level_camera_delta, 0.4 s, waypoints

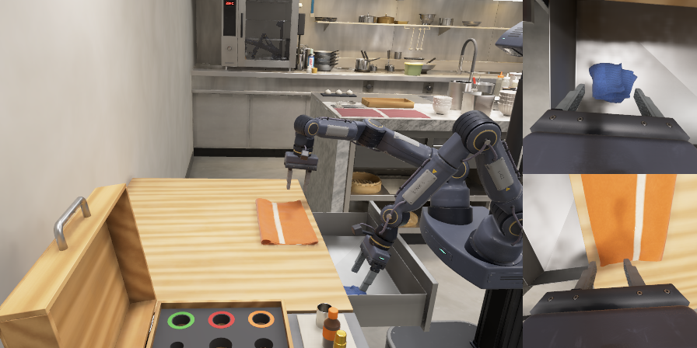R 146 554 1456, -9 100 0, -99 -9 -6, 50. L 322 723 1141, -36 93 -1, -3 0 100, 92. Base. Camera 1485, 1 33 94, 100 -3 0

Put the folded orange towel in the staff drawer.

R500500500 L474364514495542484500 B500500500
